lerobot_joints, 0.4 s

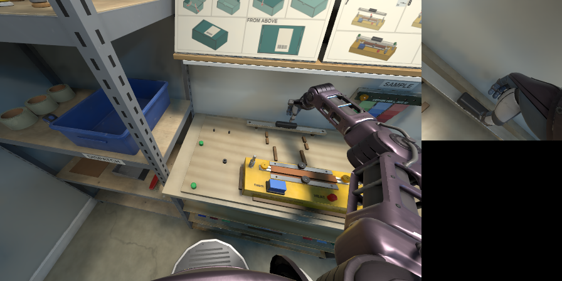R joints 77 52 -74 54 68 -54 20, 637 -428 110, 0 0 -100, 97 -26 0, 38, tips 12 14 105, 18 64 105, 3 65 105, -10 65 102, -23 67 92. Torso joints 687. Base. Camera 129 -8 545, 66 -4 -75, -7 -100 0
{"j1.pos": 76.6, "j2.pos": 51.9, "j3.pos": -74.1, "j4.pos": 54.0, "j5.pos": 68.2, "j6.pos": -54.1, "j7.pos": 19.7, "grip.pos": 47, "thumb_x.pos": 12.4, "thumb_y.pos": 14.0, "thumb_z.pos": 104.6, "index_x.pos": 17.9, "index_y.pos": 64.5, "index_z.pos": 105.2, "middle_x.pos": 3.3, "middle_y.pos": 64.8, "middle_z.pos": 105.3, "ring_x.pos": -10.3, "ring_y.pos": 65.1, "ring_z.pos": 102.2, "little_x.pos": -23.1, "little_y.pos": 66.7, "little_z.pos": 91.7, "t1.pos": 686.8, "forward.pos": 0.0, "left.pos": 0.0, "turn_left.pos": 0.0}

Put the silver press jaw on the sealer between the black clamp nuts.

{"j1.pos": 71.9, "j2.pos": 50.9, "j3.pos": -73.9, "j4.pos": 52.3, "j5.pos": 67.5, "j6.pos": -49.2, "j7.pos": 20.2, "grip.pos": 48, "thumb_x.pos": 12.5, "thumb_y.pos": 13.6, "thumb_z.pos": 104.6, "index_x.pos": 17.8, "index_y.pos": 64.6, "index_z.pos": 105.2, "middle_x.pos": 3.3, "middle_y.pos": 65.1, "middle_z.pos": 105.2, "ring_x.pos": -10.4, "ring_y.pos": 64.9, "ring_z.pos": 102.2, "little_x.pos": -23.0, "little_y.pos": 66.7, "little_z.pos": 91.9, "t1.pos": 686.8, "forward.pos": 0.0, "left.pos": 0.0, "turn_left.pos": 0.0}
